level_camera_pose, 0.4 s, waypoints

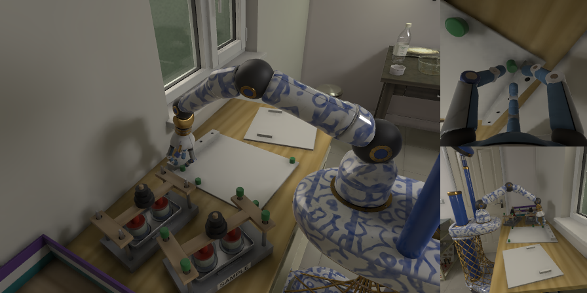R -182 685 884, -16 98 12, -79 -20 58, 32, tips 0 -24 147, 21 12 146, -21 12 146. Base. Camera 744, -3 58 82, 100 5 0
R454671471484598512421480558032t500500500i500500500m500500500 B500500500

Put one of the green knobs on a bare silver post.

R454678471484598512421480558033
